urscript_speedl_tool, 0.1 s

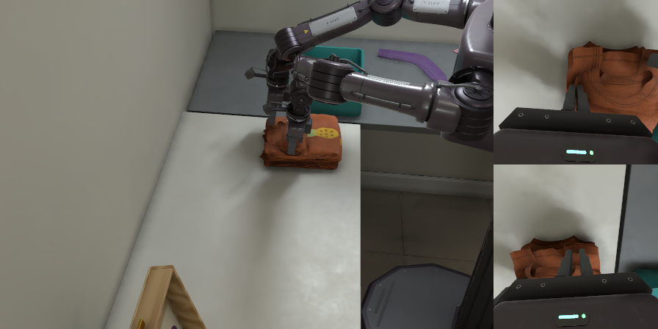R 65 1176 1550, -11 99 -9, 10 10 99, 13. L 118 1180 1406, -10 99 2, 10 -1 100, 3. Base. Camera 1245, -1 66 75, 100 1 0

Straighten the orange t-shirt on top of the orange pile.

speedl(in_tool([-0.022, 0.076, -0.084, -0.21, 0.17, 0.00]), a=5) # right
rq_move(206) # right
speedl(in_tool([0.000, 0.000, 0.000, 0.00, 0.00, 0.00]), a=5) # left
rq_move(252) # left
set_base([0.000, 0.000, 0.00])
